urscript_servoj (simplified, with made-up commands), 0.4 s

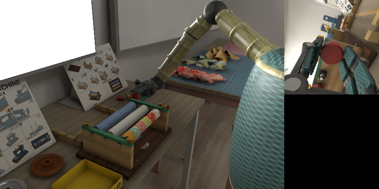R joints 120 25 12 99 -120 79 118, 714 -101 850, -11 99 1, 0 1 -100, 45. Torso joints 501. Base. Camera 19 851 1394, 52 -75 -41, -81 -59 4
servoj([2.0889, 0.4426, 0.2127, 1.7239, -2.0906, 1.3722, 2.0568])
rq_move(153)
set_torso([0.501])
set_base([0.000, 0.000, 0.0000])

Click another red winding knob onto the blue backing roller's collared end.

servoj([2.0941, 0.4421, 0.2105, 1.7350, -2.0891, 1.3666, 2.0518])
rq_move(173)
set_base([0.000, 0.000, 0.0002])
